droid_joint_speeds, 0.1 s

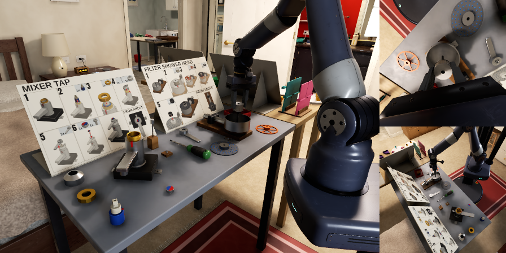R joints 59 35 86 0 58 1, 293 -392 934, 1 0 -100, 87 50 1, 40. Torso joints 480. Base. Camera 384 623 1271, 10 -91 -40, -99 -11 1

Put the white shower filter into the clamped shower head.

[-0.02, 0.03, 0.05, 0.00, -0.09, 0.02, 0.71, 0.000, 0.000, 0.000, 0.00]
